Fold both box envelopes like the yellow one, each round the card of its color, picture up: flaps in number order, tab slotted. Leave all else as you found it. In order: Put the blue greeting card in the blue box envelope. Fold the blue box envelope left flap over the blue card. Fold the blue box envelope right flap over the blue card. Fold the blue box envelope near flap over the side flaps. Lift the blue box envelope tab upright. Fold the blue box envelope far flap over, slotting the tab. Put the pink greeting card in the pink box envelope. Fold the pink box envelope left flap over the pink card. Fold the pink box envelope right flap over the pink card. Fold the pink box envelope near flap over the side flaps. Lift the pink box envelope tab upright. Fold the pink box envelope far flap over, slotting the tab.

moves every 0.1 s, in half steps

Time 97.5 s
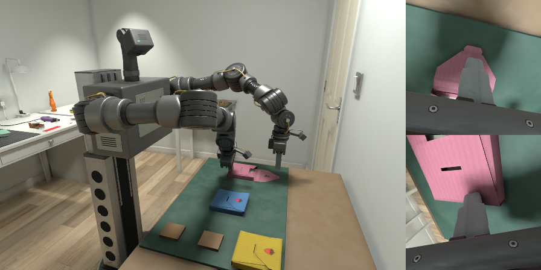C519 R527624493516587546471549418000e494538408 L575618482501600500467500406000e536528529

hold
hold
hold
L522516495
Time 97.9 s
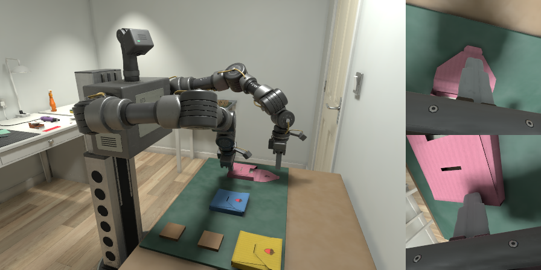C519 R527624493516587546471549418000e494538408 L576618482501600500467500406000e536529529

L538532489e491552458
L532540489e492566460
L518542493
L509536498
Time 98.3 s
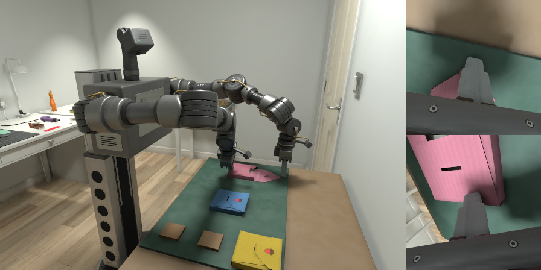C519 R527624493516587546471549418000e494538408 L581626480500600500467500406000e535540521

L503528500
L498520501
L496514501
L494506502
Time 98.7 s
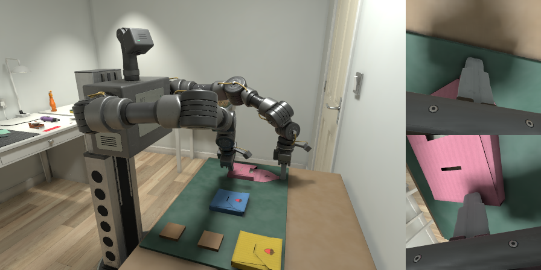C519 R527624493516587546471549418000e494538408 L580629481501600500467500406000e535542522

L490504503
L493500504
L497496503
L503496500497500490500
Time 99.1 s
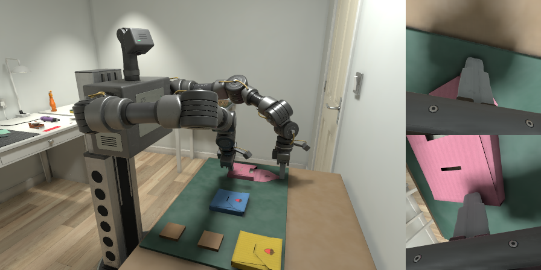C519 R527624493516587546472549418000e494538408 L580629481502600500467500406000e536541524

L509498498492500478500
L509500498488500471500
L504504499490500472500
L497502500493500482500
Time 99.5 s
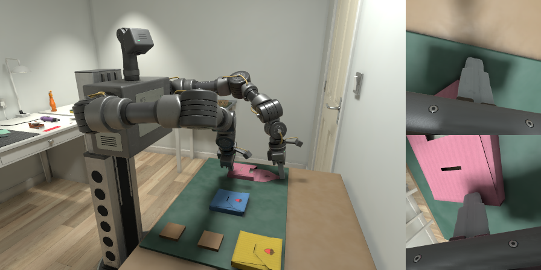C519 R527624493516587546472549418000e494538408 L580629481522597492467500406000e541537536

L491502502
L494502502
L496502501
L496500501
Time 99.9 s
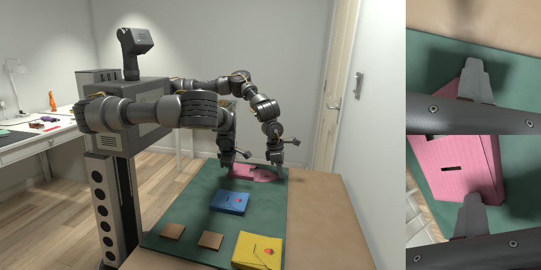C519 R527624493516587546472549418000e494538408 L580628481524597492467500406000e542537539

L496496501
L494496502
L494496502
L491498502
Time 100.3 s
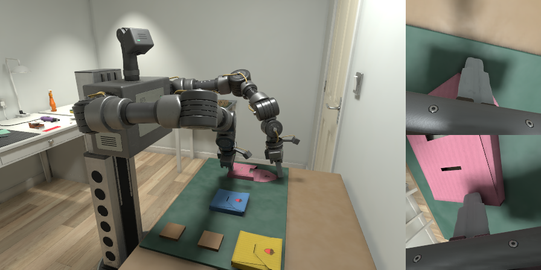C519 R527624493516587546472549418000e494538408 L579627481524597492467500406000e542536539

L490498503
L491500505
L493500504
L491504505
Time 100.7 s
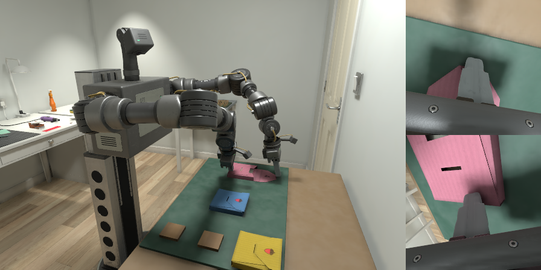C519 R527624493516587546472549418000e494538408 L576626482524597492467500406000e542535541

L490506503
L491510502
L496510501
L498508501
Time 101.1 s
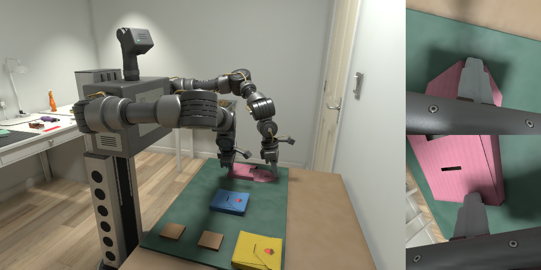C519 R527624493516587546472549418000e494538408 L574628483523597492467500406000e542535541

hold
L503498500
L503490500
L504484499503500510500
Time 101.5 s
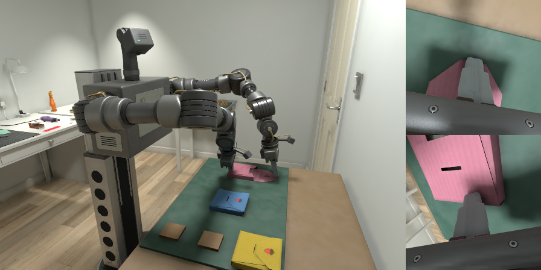C519 R527624493516587546472549418000e494538408 L574626483522597492467500406000e542535542

L506484498505500519500
L506490498504500515500
L503498500502500506500
hold
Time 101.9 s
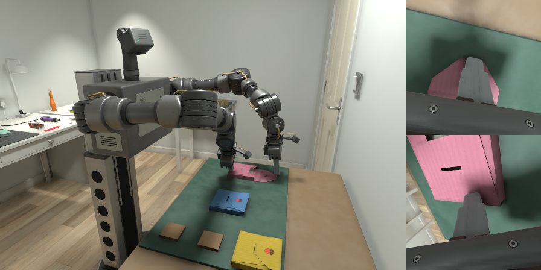C519 R527624493516587546472549418000e494538408 L575624483514599495467500406000e541534538

hold
hold
hold
L502502499
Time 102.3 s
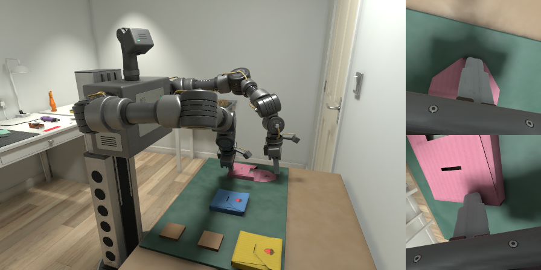C519 R527624493516587546472549418000e494538408 L575624483514599495467500406000e541534538

L506504498501500504500
L520508493507500515500
L529510491509500524500
L519514489505500519500
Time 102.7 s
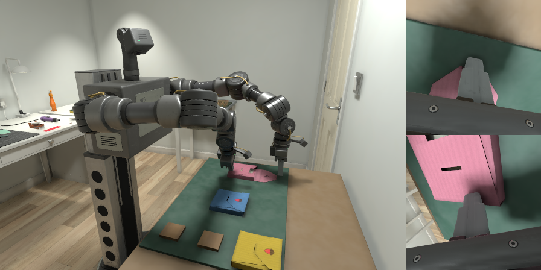C519 R527624493516587546472549418000e494538408 L579625481502600499467500406000e538537528

L506520495502500509500
L498520501
L497516503
L498510501
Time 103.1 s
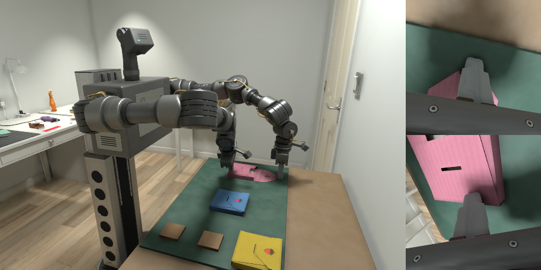C519 R527624493516587546472549418000e494538408 L578629481500600500467500406000e536541525

L498508501
L494504502
L490502503
L494498502
